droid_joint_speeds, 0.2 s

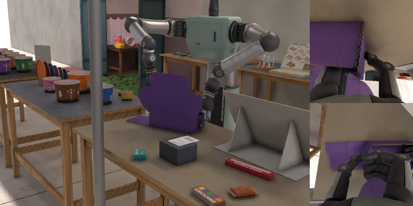R joints 98 27 -112 96 -61 12 56, 529 -78 115, -6 20 -98, -23 95 21, 0, tips 0 0 145, 23 11 108, 0 12 108, -23 11 108. L joints 90 46 -125 113 -36 -37 54, 550 205 32, 50 -7 -86, 3 100 -7, 3, tips 0 14 143, 23 -9 146, 0 -7 147, -23 -5 147. Torso joints 784. Base. Camera 2153 1114 625, -78 -58 -25, -60 80 1

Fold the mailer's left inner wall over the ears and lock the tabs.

[0.00, 0.00, 0.00, 0.00, 0.00, 0.00, 0.00, 1.00, 0.000, 0.000, 0.000, 0.000, 0.000, 0.000, 0.000, 0.000, 0.000, 0.000, 0.000, 0.000, 0.00, 0.00, 0.00, 0.00, 0.00, 0.00, 0.00, 1.00, 0.000, 0.094, 0.060, 0.000, -0.054, 0.026, 0.000, -0.061, 0.032, 0.000, -0.056, 0.032, 0.000, 0.000, 0.000, 0.00]
